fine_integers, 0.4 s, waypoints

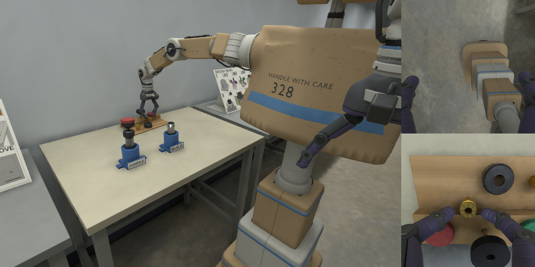R 56 -811 56, -1 0 -100, 100 0 -1, 34, tips 0 -26 146, 0 25 146. L 368 178 320, 0 0 -100, 0 -100 0, 126, tips 0 75 146, 0 -74 147. Base. Camera 707 186 506, -66 -61 -43, -69 72 4
5584,-81077,5555,-22188,-22175,99,3397,0,-2567,14597,0,2490,14647,36841,17811,32049,-31402,0,50,12610,0,7455,14602,0,-7400,14657,0,0,0

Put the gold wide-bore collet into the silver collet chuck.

5486,-81031,4954,-22184,-22187,98,3445,0,-2601,14623,0,2509,14679,36800,17782,31370,-31409,-5,42,12610,0,7455,14602,0,-7401,14657,-4,4,1
